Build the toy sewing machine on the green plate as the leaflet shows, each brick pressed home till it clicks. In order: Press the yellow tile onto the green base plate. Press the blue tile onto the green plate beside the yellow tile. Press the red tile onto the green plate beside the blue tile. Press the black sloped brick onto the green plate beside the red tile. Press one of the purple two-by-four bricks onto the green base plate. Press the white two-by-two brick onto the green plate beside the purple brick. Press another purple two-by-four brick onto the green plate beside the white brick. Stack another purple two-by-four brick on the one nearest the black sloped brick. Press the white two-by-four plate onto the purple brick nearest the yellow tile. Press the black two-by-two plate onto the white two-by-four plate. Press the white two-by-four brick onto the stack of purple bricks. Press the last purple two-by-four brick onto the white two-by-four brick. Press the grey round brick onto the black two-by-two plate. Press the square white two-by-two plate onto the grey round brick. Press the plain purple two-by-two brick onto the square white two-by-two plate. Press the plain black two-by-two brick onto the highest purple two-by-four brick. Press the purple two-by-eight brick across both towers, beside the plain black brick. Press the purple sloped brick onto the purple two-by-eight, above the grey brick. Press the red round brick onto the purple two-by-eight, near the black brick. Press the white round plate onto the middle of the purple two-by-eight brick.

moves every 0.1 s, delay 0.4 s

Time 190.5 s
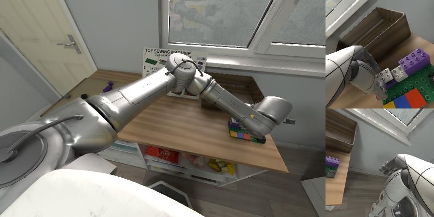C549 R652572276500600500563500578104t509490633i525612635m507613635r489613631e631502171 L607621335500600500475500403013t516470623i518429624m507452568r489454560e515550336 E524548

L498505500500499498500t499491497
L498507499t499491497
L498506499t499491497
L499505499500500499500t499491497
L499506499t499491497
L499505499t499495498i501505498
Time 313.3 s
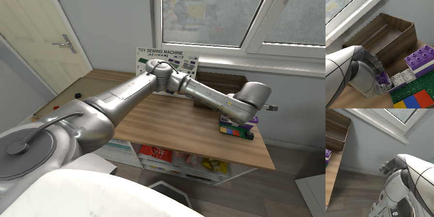C549 R652572276500600500563500578104t509490633i525612635m507613635r489613631e631502171 L592611343503600499472500404030t515474634i526428635m508427635r489454560e497559347 E524548

L446500516499496501500i499499500r500501506
L445504516499495501500t500499501m500500501r500500504e453504513
L445505515500495501500e451500511
L444504515500495501500
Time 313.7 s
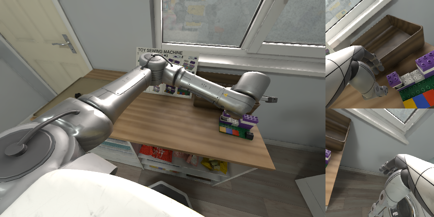C549 R652571276500600500563500578104t509490633i525612635m507613635r489613631e631502171 L583603345503600500474500403041t514479634i526421635m507421635r489456564e490554351 E524548

L444504516500495501500r500500501
L444504517500494501500
L444504516500494501500e448498500
L445503516499495501500
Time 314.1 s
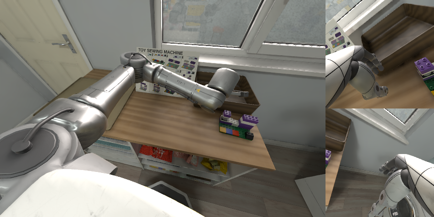C549 R652572276500600500563500578104t509490633i525612635m507613635r489613631e631502171 L562604352503600500481500402042t514478634i525420635m507421635r489457570e470555357 E524548

L445503516499495501500
L445502516500495501500
L445503515500495501500e449493487
L445503516500495501500e450491484
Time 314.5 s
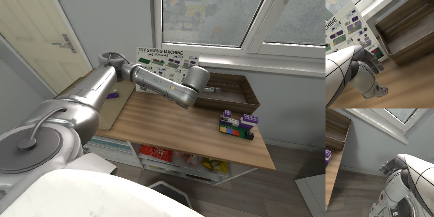C549 R652571276500600500563500578104t509490633i525612635m507613635r489613631e631501171 L539605359503600500489500401041t514478634i525420635m507421636r489457571e448555358 E524548

L446503516500495501500e450489481
L445503515500495501500
L445502514500495500500
L445501513500495500500
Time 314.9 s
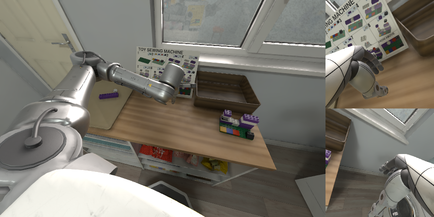C549 R652571276500600500563500578104t509490633i525612635m507613635r489613631e631501171 L516607366502600500496500400041t514478634i525420635m507421636r489457571e425554354 E524548

L445501512500495501500
L445501512500494501500
L444501511500494500500e464477466
L444500511500495500500
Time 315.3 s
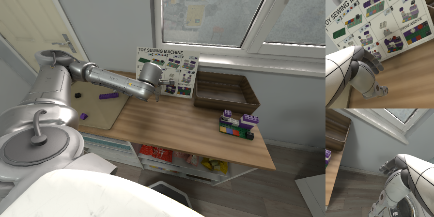C549 R653571276500600500563500578104t509490633i525612635m507613635r489613631e632502171 L493608372502600500503500400041t514478634i525420635m507421636r489457571e404549344 E524548

L444499510500495500500
L445499509500495501500
L444499508500495501500
L444500508500495500500
